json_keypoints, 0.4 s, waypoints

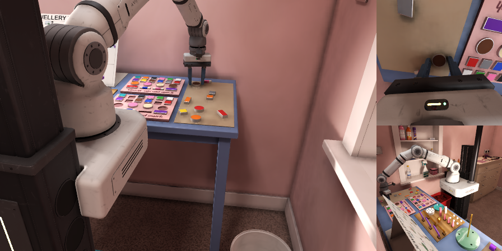R 718 -152 801, -1 0 -100, -32 95 0, 43. Base. Camera -483 -346 1229, 87 16 -47, 20 -98 2
{"arm": {"points": [719.0, -151.9, 921.0, 728.2, -182.0, 800.9, 707.8, -122.2, 801.0]}, "base": [0.0, 0.0, 0.000]}

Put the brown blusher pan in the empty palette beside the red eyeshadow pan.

{"arm": {"points": [718.8, -151.7, 921.1, 725.9, -175.7, 801.1, 709.7, -128.2, 801.1]}}
